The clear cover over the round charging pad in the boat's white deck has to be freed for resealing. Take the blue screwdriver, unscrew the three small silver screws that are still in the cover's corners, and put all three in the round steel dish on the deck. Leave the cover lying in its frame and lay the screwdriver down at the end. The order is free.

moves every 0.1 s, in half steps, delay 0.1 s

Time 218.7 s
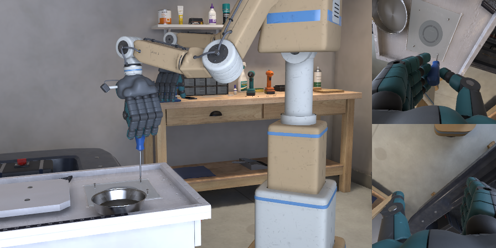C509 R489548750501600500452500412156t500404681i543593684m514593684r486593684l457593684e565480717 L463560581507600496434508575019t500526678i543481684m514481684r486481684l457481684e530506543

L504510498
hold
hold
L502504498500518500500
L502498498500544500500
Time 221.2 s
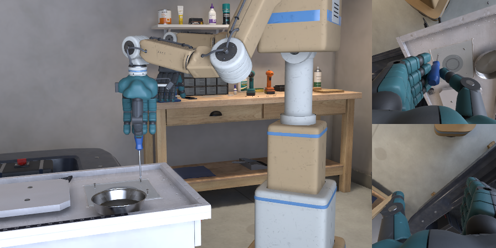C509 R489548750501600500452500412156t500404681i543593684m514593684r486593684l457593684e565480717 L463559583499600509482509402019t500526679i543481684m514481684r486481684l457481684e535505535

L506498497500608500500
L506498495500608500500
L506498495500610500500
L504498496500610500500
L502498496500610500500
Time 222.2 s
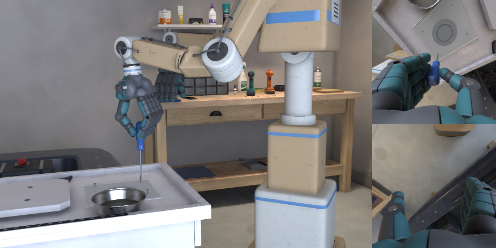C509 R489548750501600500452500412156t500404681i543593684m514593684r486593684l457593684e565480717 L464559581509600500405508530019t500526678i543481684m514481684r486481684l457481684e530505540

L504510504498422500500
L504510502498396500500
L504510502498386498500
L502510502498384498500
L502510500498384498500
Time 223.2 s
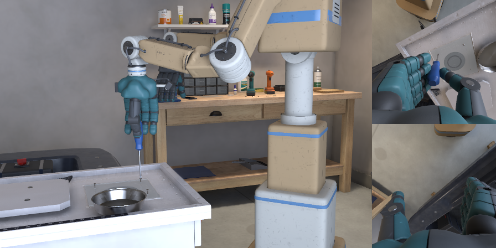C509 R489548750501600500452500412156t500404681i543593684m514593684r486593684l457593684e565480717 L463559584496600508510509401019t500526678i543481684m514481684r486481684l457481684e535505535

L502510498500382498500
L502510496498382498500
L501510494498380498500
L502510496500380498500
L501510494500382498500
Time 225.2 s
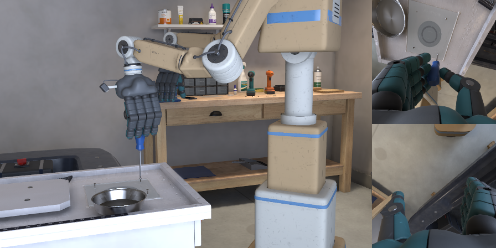C509 R489548750501600500452500412156t500404681i543593684m514593684r486593684l457593684e565480717 L463559581506600494448508585019t500526678i543481684m514481684r486481684l457481684e530506543

L504498500498472500500t500486496i500507497m500507497r500507497l500507497
L504494500498466500500t500489497i500506498m500506498r500506498l500506498
L506490499500466500500t500491498i500505498m500505498r500505498l500505498
L506486499500476500500t500492499i500504499m500504499r500504499l500504499
L504484502500488502500t500493499
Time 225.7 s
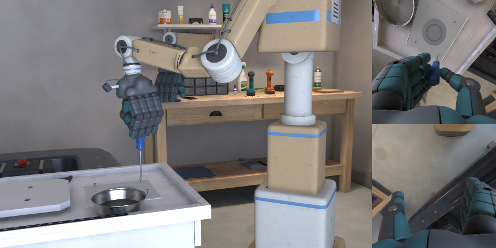C509 R489548750501600500452500412156t500404681i543593684m514593684r486593684l457593684e565480717 L463559580508600496429508570020t500527679i543481684m514481684r486481684l457481684e530505542

L507486509500500502500t500494499i500503499m500503499r500503499l500503499
L512490519500510502500
L515492529500516502500m500502499r500502499
L517494535502520502500t500494499
L520494540502522504500
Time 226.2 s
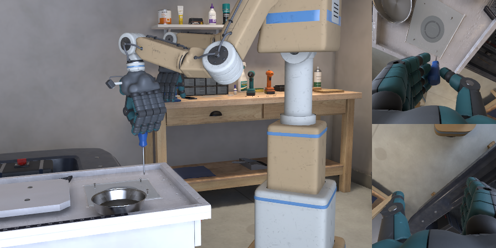C509 R489548750501600500452500412156t500404681i543593684m514593684r486593684l457593684e565480717 L466557586506600496435506576022t500528680i543481684m514481684r486481684l457481684e531507546

L522494540502520504500t500495499i500503499l500503499
L522494540502520502500
L519498538502520502500
L517498539502520502500
L517500539502520502500
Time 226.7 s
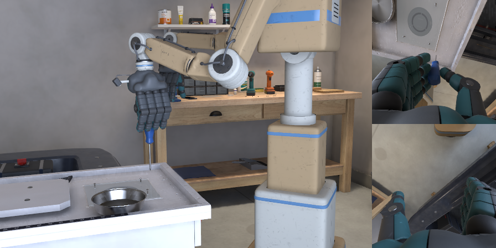C509 R489548750501600500452500412156t500404681i543593684m514593684r486593684l457593684e565480716 L471557597503600497451504587022t500528680i543481684m514481684r486481684l457481684e536512555

L517504539502520504500
L517508535502518504500
L515514529504516502500
L512518525504514502500
L510518519502512502500
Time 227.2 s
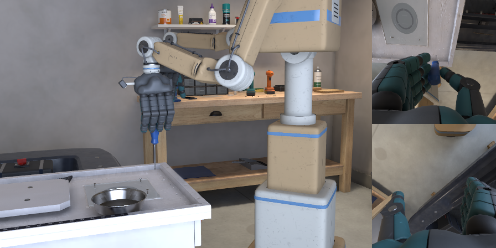C509 R489548750501600500452500412156t500404681i543593684m514593684r486593684l457593684e565480716 L474560606500600500466500594022t500528680i543481684m514481684r486481684l457481684e542515563

L509516515500508500500
L505512508500504500500
L500506502
L494502497
L481502492
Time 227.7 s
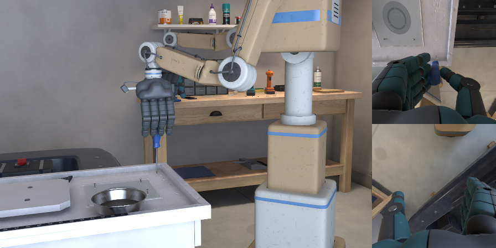C509 R489548750501600500452500412156t500404681i543593684m514593684r486593684l457593684e565480716 L474564608500600500471500596022t500528680i543481684m514481684r486481684l457481684e543516566

L463506485
L446512481
L440518479
L442522481t500494498m500501500r500501500
L446526483
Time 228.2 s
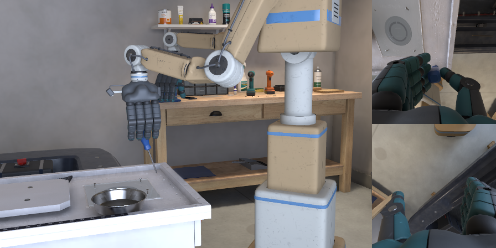C509 R489548750501600500452500412156t500404681i543593684m514593684r486593684l457593684e565480717 L459567604501600500471501596022t500528680i543481684m514481684r486481684l457481684e531510563

L448530484
L451534486
L455538490
L459542492
L463542493
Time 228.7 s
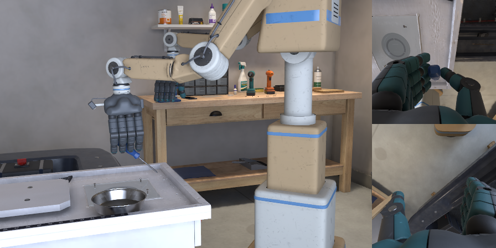C509 R489548750501600500452500412156t500404681i543593684m514593684r486593684l457593684e566481716 L445579601502600500470501596023t500529680i543480684m514480684r486480684l457480684e520504566

L473534494
L484522497
L494508499
hold
hold
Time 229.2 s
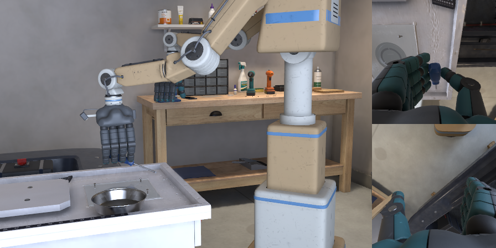C509 R489548750501600500452500412156t500404681i543593684m514593684r486593684l457593684e566481716 L440585600501600500470500595023t500529680i543480684m514480684r486480684l457480684e516501569

L504496502
R504506500e486492501 L504506502e491504511
R504524500e486510501 L504522500e491522511
R506538499e486524501 L504538500e491534511
R506542499e488528501 L504542500e491536511
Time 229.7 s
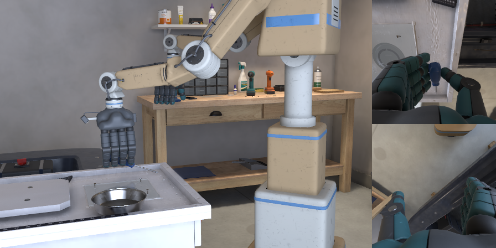C509 R489554750501600500452500412156t500404681i543593684m514593684r486593684l457593684e565486716 L441591600501600500470500595024t500529680i543480684m514480684r486480684l457480684e516507569

R506538499e488526501 L504536502e491534511
R506526499e488520501 L504526500e493528509
R506510499e486502501 L504510500e491512509
hold
hold
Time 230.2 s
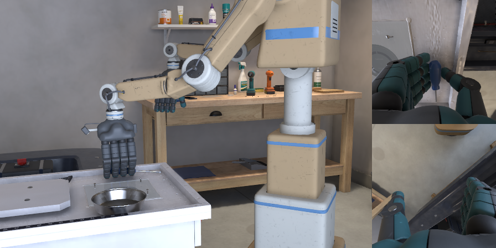C509 R489560750501600500452500412156t500404681i543593684m514593684r486593684l457593684e566493717 L441597600501600500470500595024t500529680i543480684m514480684r486480684l457480684e516514569

hold
hold
R504496498
L504498502
L504502500
L504504500
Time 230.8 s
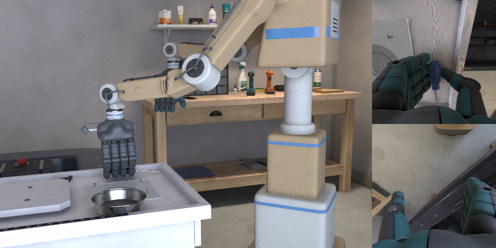C509 R489560750501600500452500412156t500404681i543593684m514593684r486593684l457593684e565493716 L441598600501600500470500595024t500529680i543480684m514480684r486480684l457480684e516514569

L502504500
L502504502
L504504502
L504494500
L504494500
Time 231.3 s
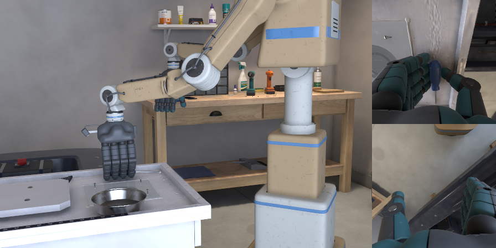C509 R489560750501600500452500412156t500404681i543593684m514593684r486593684l457593684e565493716 L441599600500600500470500595024t500529680i543480684m514479684r486479684l457480684e516514570

hold
hold
hold
hold
Lt500497499i500502499m500501500r500501500l500502499
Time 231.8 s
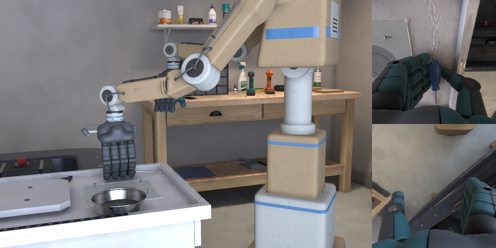C509 R489560750501600500452500412156t500404681i543593684m514593684r486593684l457593684e566493717 L440599600501600500470500595025t500530680i543479684m514479684r486479684l457479684e516514569

R506496499 Lt500501500i500501500m500501500r500501500l500501500
Li500499500m500499500r500499500l500499500
Lt500501500i500498500m500498500r500498500l500498500
Lt500502500i500497500m500497500r500497500l500497500
Lt500503500i500497500m500496500r500497500l500497500
Lt500506500i500490500m500490500r500491500l500491500
Lt500505500i500492499m500492499r500492499l500493499
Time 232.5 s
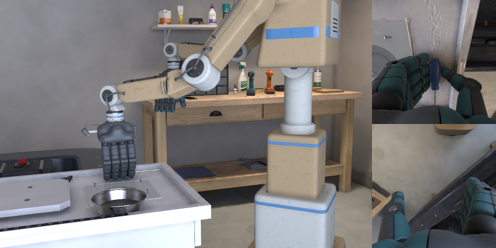C509 R489560750501600500452500412156t500404681i543593684m514593684r486593684l457593684e566493717 L440599600500600500470500595031t500533680i543476684m514476684r486476684l457476684e516514569

Lt500502500i500495499m500495499r500495499
Lt500499500
Lt500497500
hold
Lt500498500
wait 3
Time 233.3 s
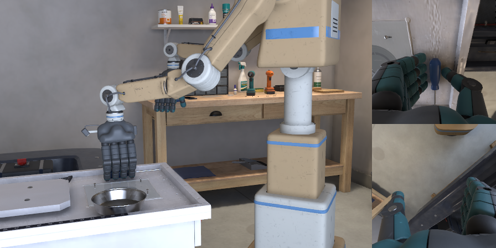C509 R489560750501600500452500412156t500404681i543593684m514593684r486593684l457593684e566493717 L440599600500600500470500595038t500533680i543470683m514470683r486470683l457470683e516514569

L504472500
L504448500
L502438500
L504444500
L502464500
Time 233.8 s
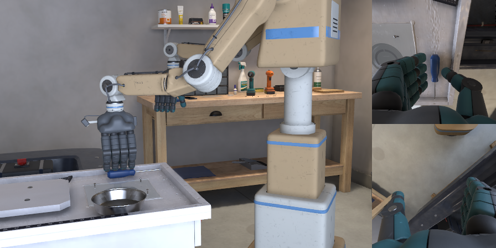C509 R489560750501600500452500412156t500404681i543593684m514593684r486593684l457593684e566493717 L441588600500600500470500595038t500533680i543470683m514470683r486470683l457470683e517514566

hold
hold
Lt500488500i500496500m500496500r500496500l500496500
Lt500482497
Lt500481496
